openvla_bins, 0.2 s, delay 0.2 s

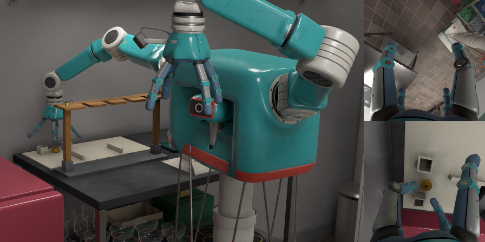R -470 63 2243, -3 97 23, 8 23 -97, 40, tips 0 -27 123, 92 0 112, 0 26 123, -92 0 112. L 6 -37 1108, -3 97 23, -53 -22 82, 126, tips 0 73 123, 73 0 123, 0 -73 123, -73 0 123. Base. Camera 656, 3 -97 -23

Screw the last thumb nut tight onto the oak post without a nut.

128 139 130 128 128 128 77 128 128 128 128 128 128 128 128 128 128 128 128 128 128 128 128 128 128 255 128 128 128 128 128 128 128 128 128 128 128 128 128 128 128
